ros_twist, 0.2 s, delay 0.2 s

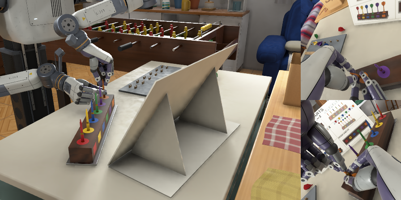R 418 -6 73, 62 74 -27, 77 -64 0, 0, tips 15 36 124, 16 54 126, 6 45 64, -10 42 58, -22 41 53. L 418 -1 109, 0 0 -100, -64 -77 0, 0, tips 15 -38 124, 16 -54 125, 6 -44 73, -10 -40 65, -21 -39 58. Base. Camera 1149 -628 448, -58 71 -40, 77 63 0

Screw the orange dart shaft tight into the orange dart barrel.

right_twist: {linear: {x: 0.001, y: -0.002, z: -0.001}, angular: {x: 0.00, y: 0.00, z: 0.00}}
right_gripper: {position: 0.001}
right_thumb: {thumb_x: 0.000, thumb_y: 0.000, thumb_z: 0.000}
right_index: {index_x: 0.000, index_y: 0.000, index_z: 0.000}
right_middle: {middle_x: 0.000, middle_y: 0.000, middle_z: 0.000}
right_ring: {ring_x: 0.000, ring_y: 0.000, ring_z: 0.000}
right_little: {little_x: 0.000, little_y: 0.000, little_z: 0.000}
left_twist: {linear: {x: 0.002, y: -0.002, z: -0.003}, angular: {x: 0.01, y: 0.00, z: -2.09}}
left_gripper: {position: 0.000}
left_thumb: {thumb_x: 0.000, thumb_y: 0.000, thumb_z: 0.000}
left_index: {index_x: 0.000, index_y: 0.000, index_z: 0.000}
left_middle: {middle_x: 0.002, middle_y: 0.000, middle_z: -0.006}
left_ring: {ring_x: 0.000, ring_y: 0.000, ring_z: -0.007}
left_little: {little_x: -0.003, little_y: 0.001, little_z: -0.006}
cmd_vel: {linear: {x: 0.000, y: 0.000}, angular: {z: 0.00}}
